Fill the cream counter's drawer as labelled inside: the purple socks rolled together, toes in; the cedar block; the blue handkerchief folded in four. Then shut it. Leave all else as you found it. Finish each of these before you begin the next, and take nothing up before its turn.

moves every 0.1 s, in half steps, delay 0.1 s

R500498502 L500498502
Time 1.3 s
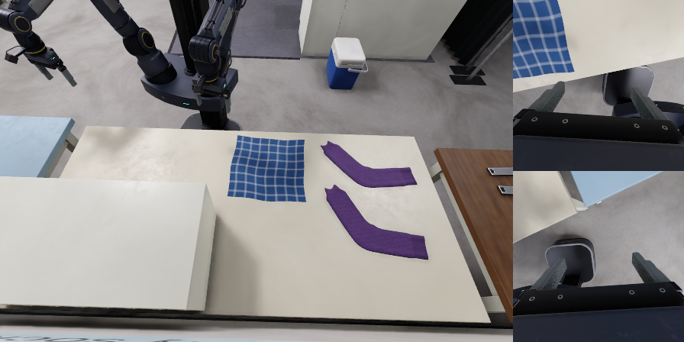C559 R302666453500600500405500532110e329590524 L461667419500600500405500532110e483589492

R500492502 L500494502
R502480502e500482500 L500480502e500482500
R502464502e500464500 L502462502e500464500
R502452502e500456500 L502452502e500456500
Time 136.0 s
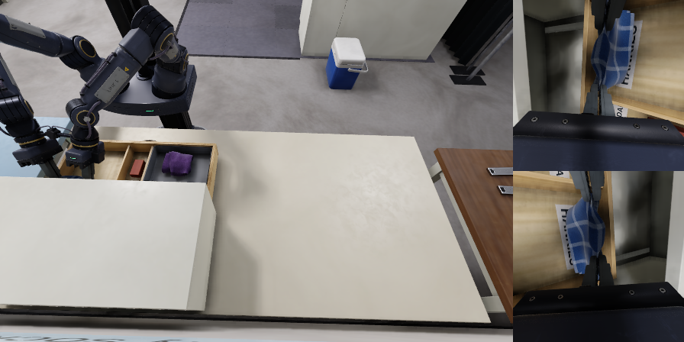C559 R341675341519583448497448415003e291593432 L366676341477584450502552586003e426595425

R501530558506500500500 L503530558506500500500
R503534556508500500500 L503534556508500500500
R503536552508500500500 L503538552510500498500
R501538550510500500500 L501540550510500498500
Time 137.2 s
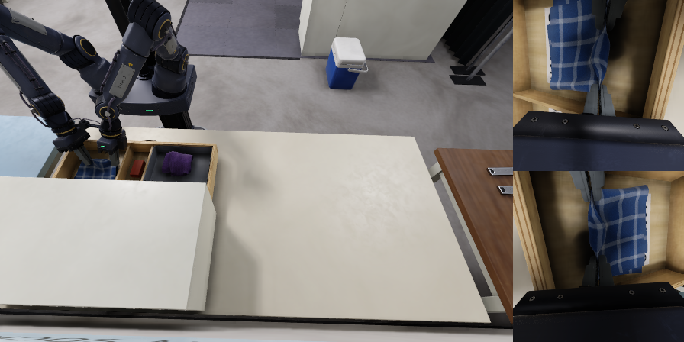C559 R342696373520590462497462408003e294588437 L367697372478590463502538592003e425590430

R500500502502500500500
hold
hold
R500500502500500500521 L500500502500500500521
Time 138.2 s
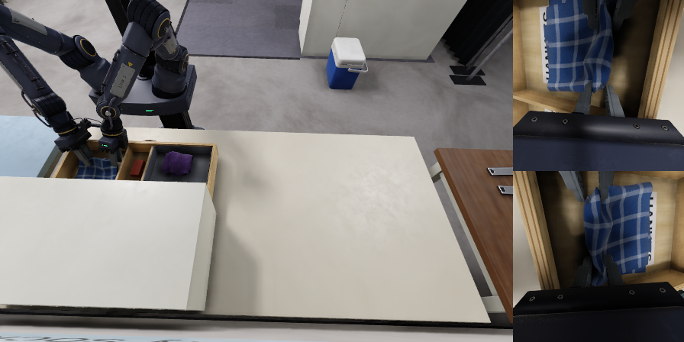C559 R342697374520591463497463407024e294588437 L367697373478591464503538593024e424590430

R500474506506500500500 L500474506508500500500
R500454510516500500476 L502454510516500500490
R500448512522500499500 L500448512520500499490
R502452510524500499500 L500454510524500499476
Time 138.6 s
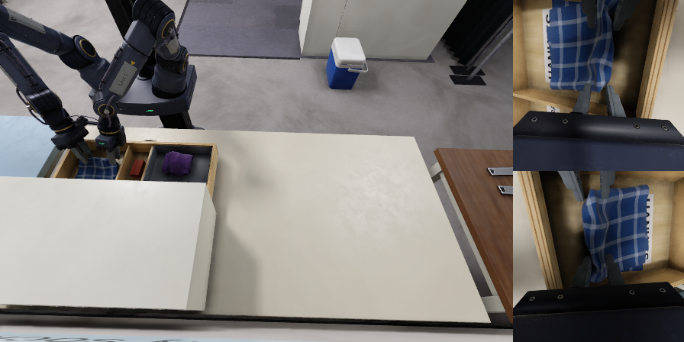C559 R342692375520593468497468405024e290588439 L367692374478593469503532595024e429590431

R502470504528500499500 L500470504528500499500
R500490500530500499500 L498490500530500499500
R500508502526500499500 L498508502526500499500
R500520508520500499500 L500520510520502499500
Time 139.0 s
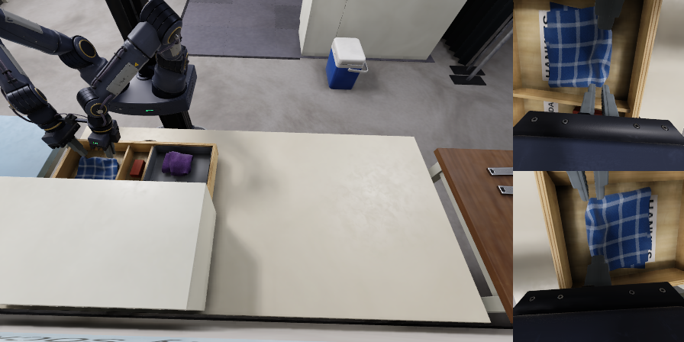C559 R342686376520597487497488401000e286591436 L367686375479597488502512599002e432594428

R500532518512500500500 L502532518514500500500
R501540522506500500500 L501540522
R501544524504500500500 L501544526502500500500
R501536524 L501536524502500500500
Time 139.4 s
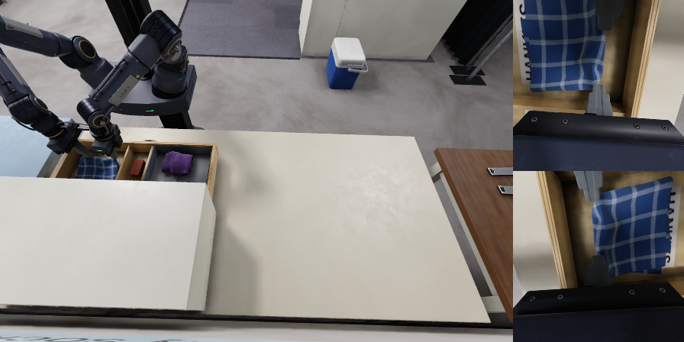C559 R342692379520598498497498400000e287595432 L367692378479598499503501600000e432598423

R500492516502500500500 L500492514502500500500
R500444506 L500444506
R496418502 L502420506496500500500
R488412502500500500540 L502420512492500498500
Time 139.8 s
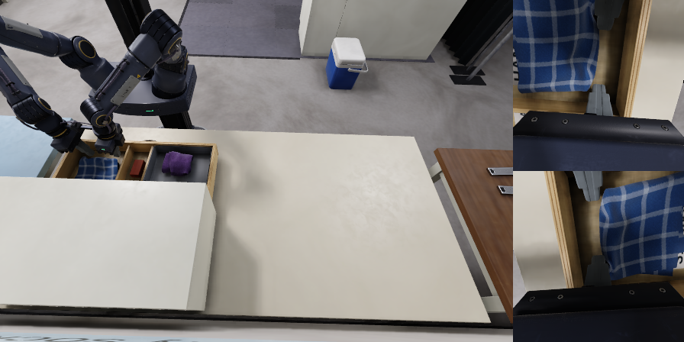C559 R342691382521598499497500400000e286593433 L367691381479598500503500600000e432597425

R466418507500500500540 L507438532474498493500
R440426510500500500540 L509460552456496487500
R426436514500500500540 L512478564446494485500
R422444512500500500540 L514488568442494485500
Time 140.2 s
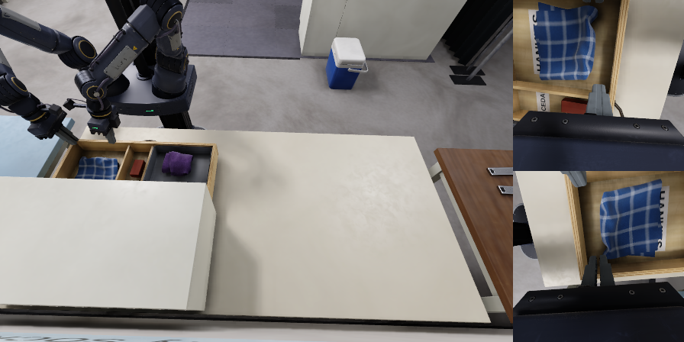C559 R335674383521598499497500400012e282587444 L369678387485597482502519598000e433585440

R424450512500500500534 L516502564446494485500e470464567
R424452512 L513516558450494487500e461482527
R446466507 L507540538462496491500
R480486505 L502566514478498497500
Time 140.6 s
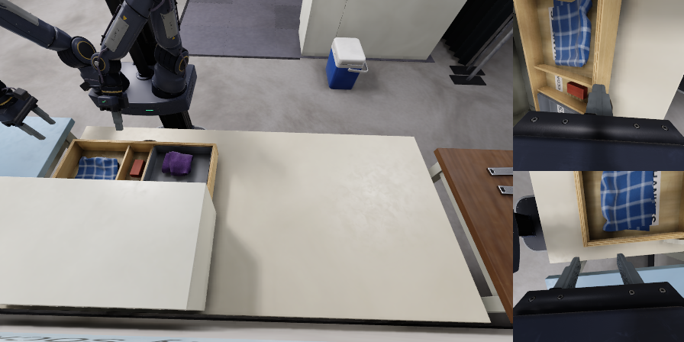C559 R318662385521598499497500400060e277583455 L372679401496583444502556583000e426576455

R498498500 L502574498
L500564494
L500540498
hold
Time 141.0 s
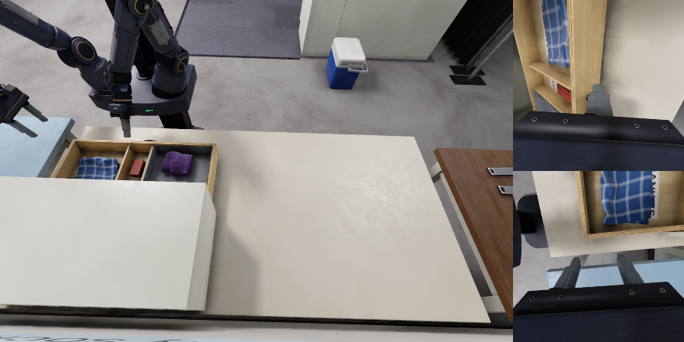C559 R315661385521598499497500400060e277583457 L372693401498577436503564577000e413581441

L502500502
hold
hold
R516506494502520502500
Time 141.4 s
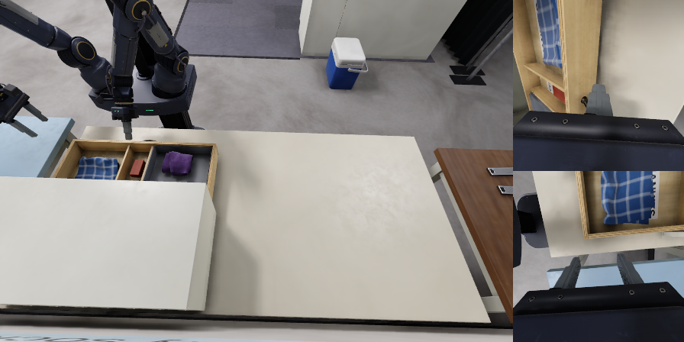C559 R315661385521598499497500400060e277583457 L372695401498577436502564577000e412582439

R536516481506550506500
R551524471508570508500
R559528466508580508500
R559528468508584508500e543512447
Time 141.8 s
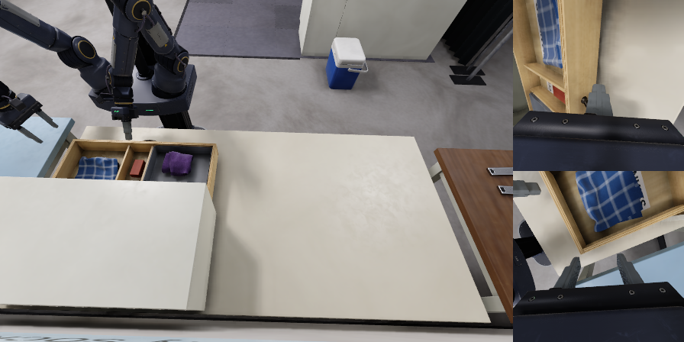C559 R323665380516599497459504409060e281584451 L372695401498577436502564577000e412582439

R559528468508586510500e549514447
R557528469508586510500
R559528468508586508500
R555534473508582508500
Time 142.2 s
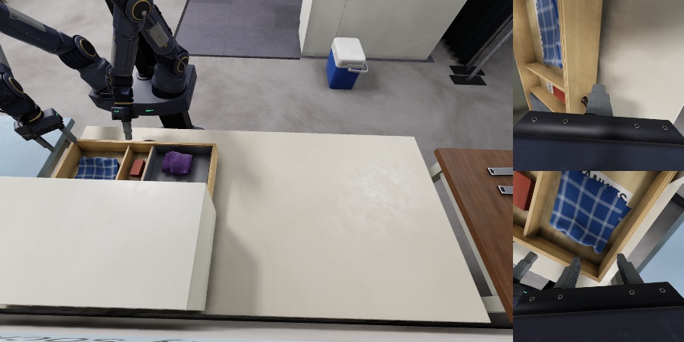C559 R336671373506600497412504453060e292587440 L372695401498577436502564577000e412582439

R551542477506576508500
R540552483504558506500
R522558493502532502500
R508560504500514500500
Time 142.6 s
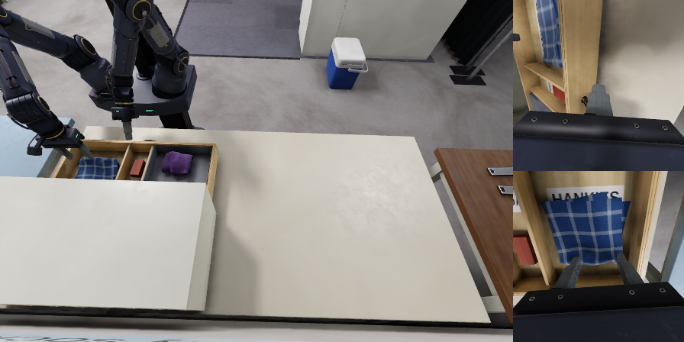C559 R346681368500600500400500500060e306592430 L372695401498577436502564577000e412582439

R504556512500504500500
R500540516
R499528522
R501522526
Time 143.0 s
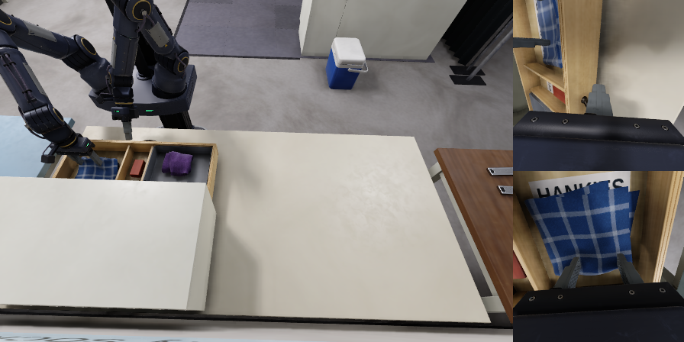C559 R346692370500600500400500503060e308595426 L372695401498577436502564577000e412582439

R501520528
R501520528
R501518528
R501492520
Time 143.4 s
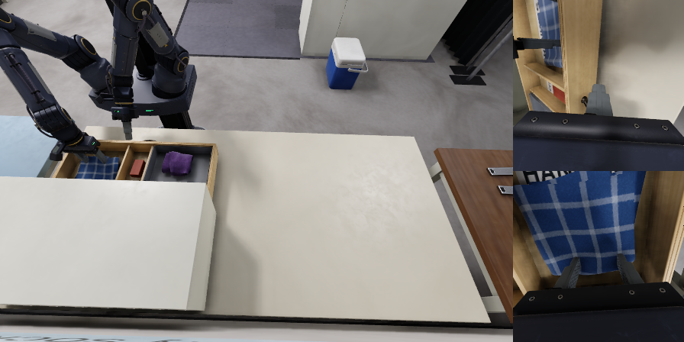C559 R347697376500600500400500503060e308594427 L372695401498577436502564577000e412582439

R500456510
R500432504
R498422502
R484422508
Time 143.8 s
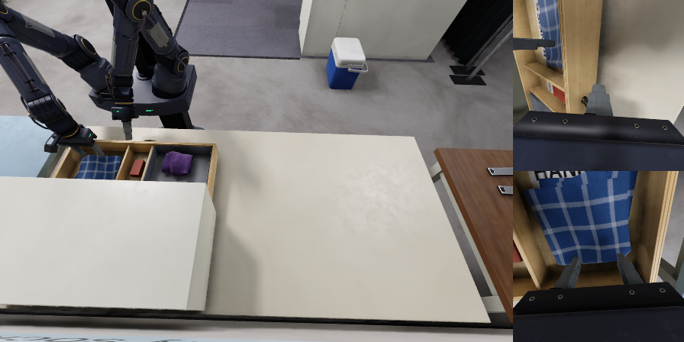C559 R346688378500600500400500503060e307590432 L372695401498577436502564577000e412582439

R466426517
R443434525
R423442534
R413448538
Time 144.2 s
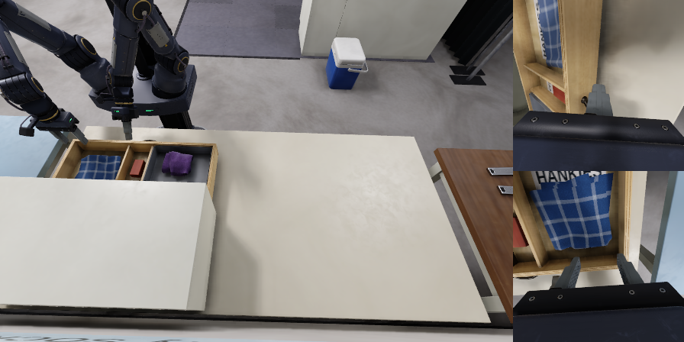C559 R337672382500600500400500503060e300584441 L372695401498577436502564577000e412582439

R411450538
R423456534
R441466528
R462480517
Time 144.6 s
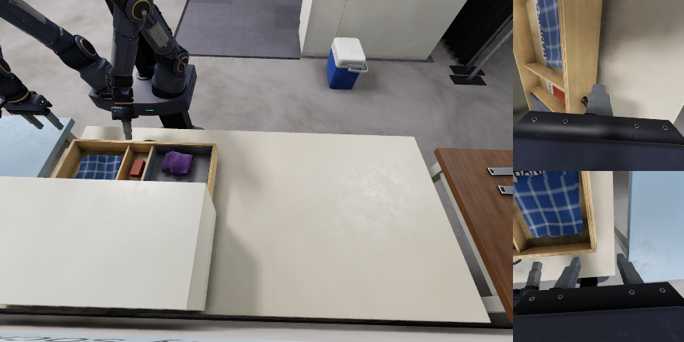C559 R320662389500600500400500503060e290578456 L372695401498577436502564577000e412582439

R484492508
hold
hold
R502498502 L499498474
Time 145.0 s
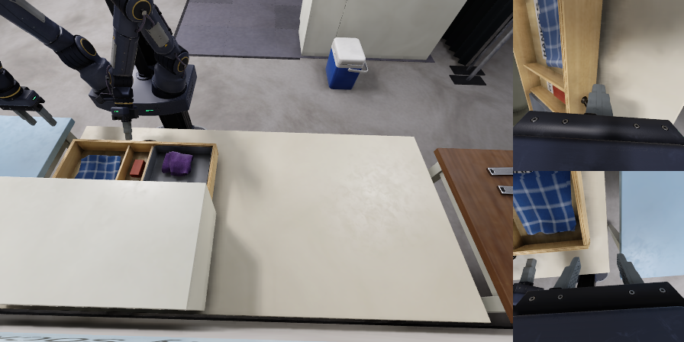C559 R316661390500600500400500503060e288578459 L372695401498577436502564577000e412582439

L499498444
L500500428
L500498424
L498498416
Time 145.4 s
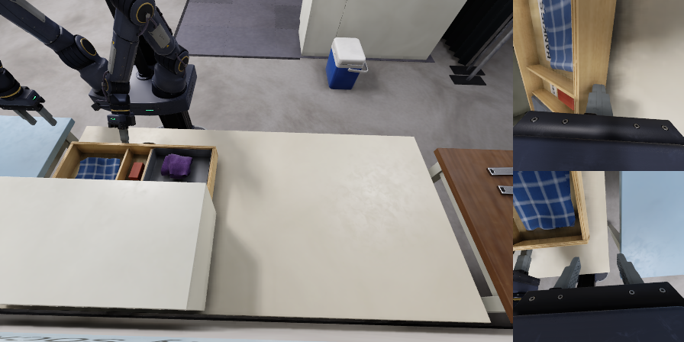C559 R316661391500600500400500503060e289578459 L371695390498577436502564577000e414584437

L498498416
L498498416
L498498416
L498498420
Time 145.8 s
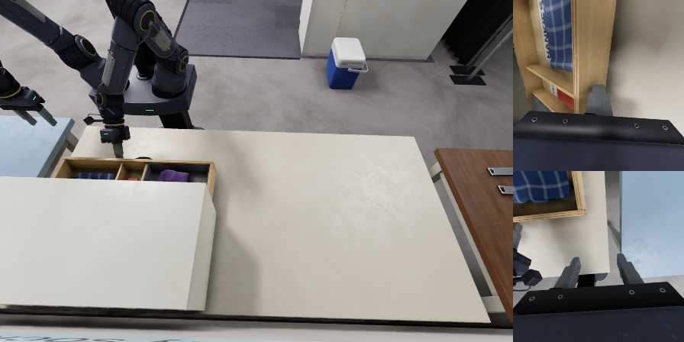C559 R316661390500600500400500503060e289578459 L371695372498577437502563577000e414587432

L498498420
L496498416
L496498416
L496498420
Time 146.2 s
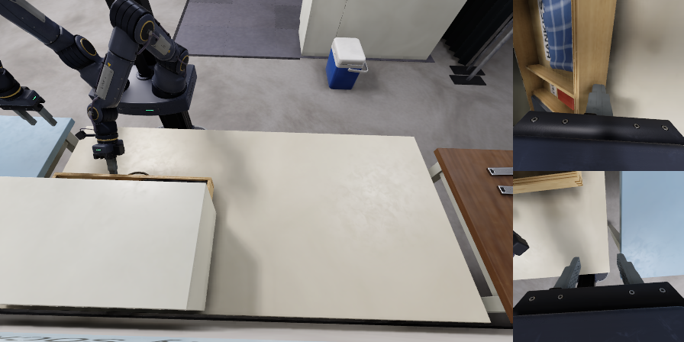C559 R317661390500600500400500503060e289578459 L371695355498577437502563577000e413592427

L496498428
L496498438
L497498448
L497498462
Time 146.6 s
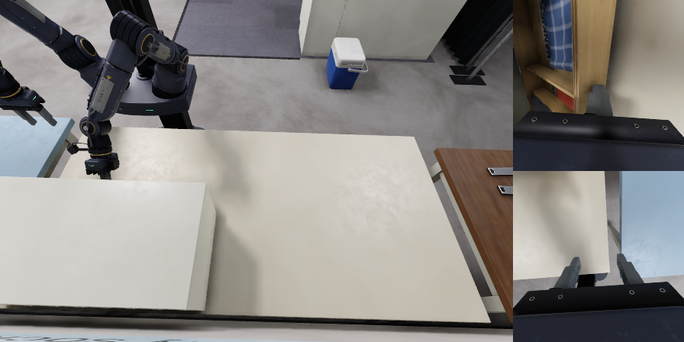C559 R316661390500600500400500503060e289578459 L370695340498577437502563577000e412597421

L497498472
L497498478
L497498480
L498498484
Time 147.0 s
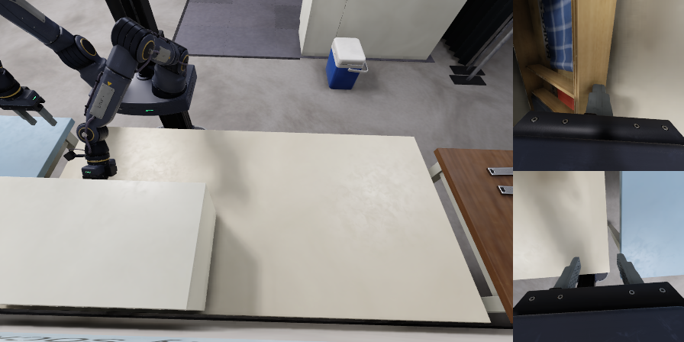C559 R316661390500600500400500503060e289578459 L370695335498577436502564577000e412601418

L498498486
L498498488498500500500
L498498488
L498498490
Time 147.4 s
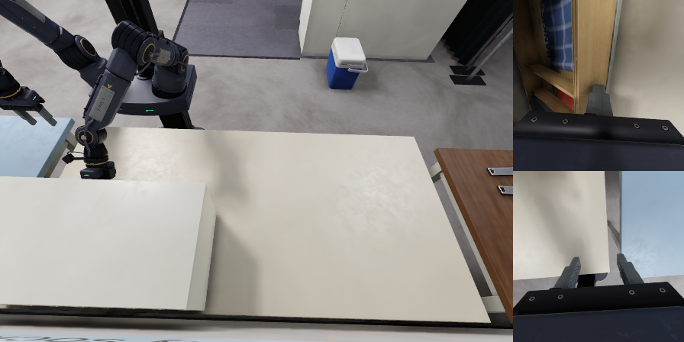C559 R316661390500600500400500503060e289578459 L370695332499577436502564577000e412602417

L498498490
L498498490
hold
hold
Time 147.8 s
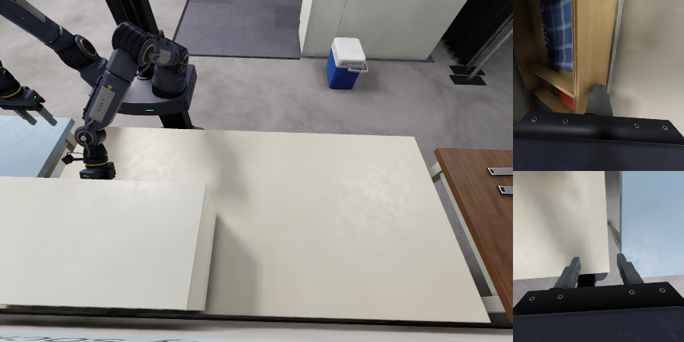C559 R317661391500600500400500503060e289578459 L370695332499577437502563577000e412603416

L504484512496500500540
L511468536496500500540
L516452566498502502540
L522442579500500502540
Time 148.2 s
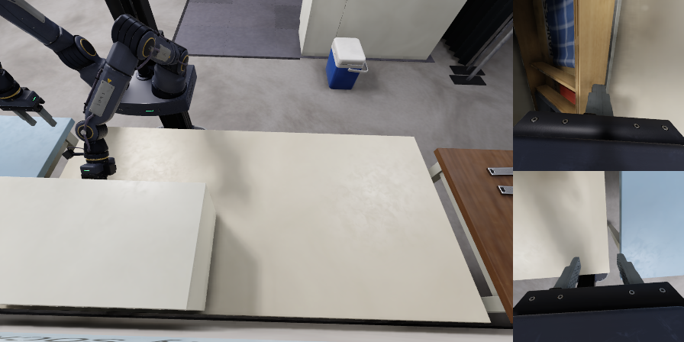C559 R316661390500600500400500503060e289578459 L372691336498576436502564576006e413599419

L526440585500500500540
L524442585500500498532
L524444585
L524446581502500500500
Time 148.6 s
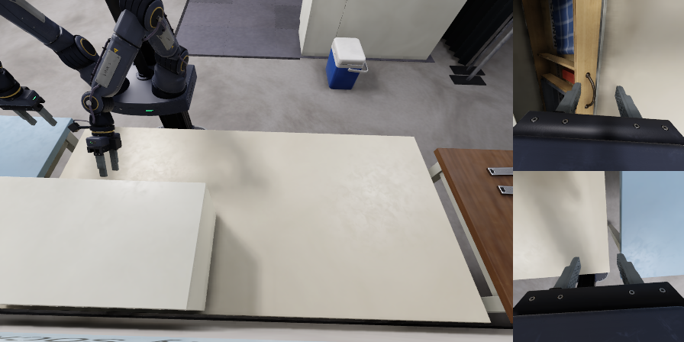C559 R316661390500600500400500503060e288578459 L377678354498576435502565576060e420586434

L520454570
L515466552
L507482528
hold
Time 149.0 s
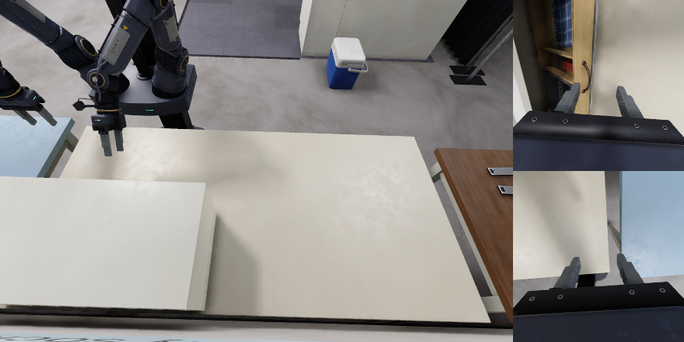C559 R316661390500600500400500503060e289578459 L381669367498576435502565576060e427579449

L500500504
hold
hold
hold
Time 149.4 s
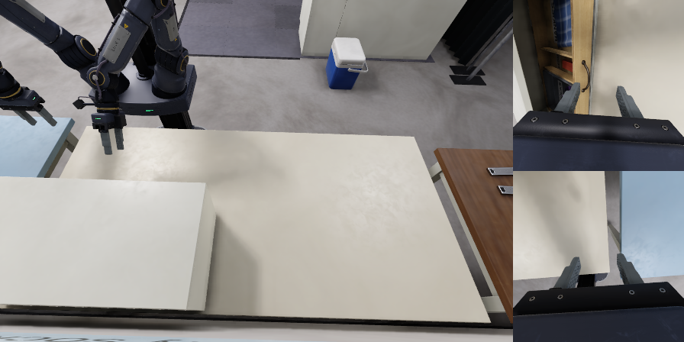C559 R316661390500600500400500503060e289578459 L381669367498577436502564577060e428578450

hold
hold
hold
hold
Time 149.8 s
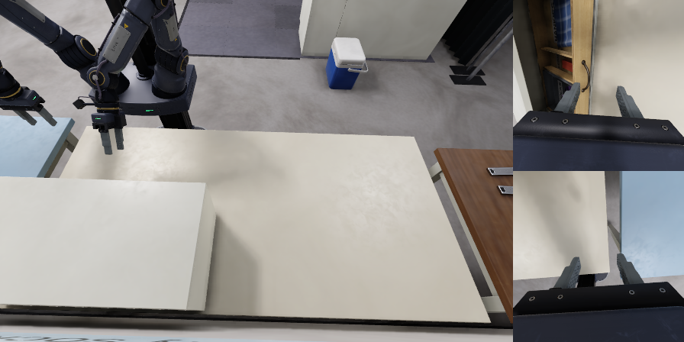C559 R316661390500600500400500503060e289578459 L381669367498577436502564577060e428578450

done
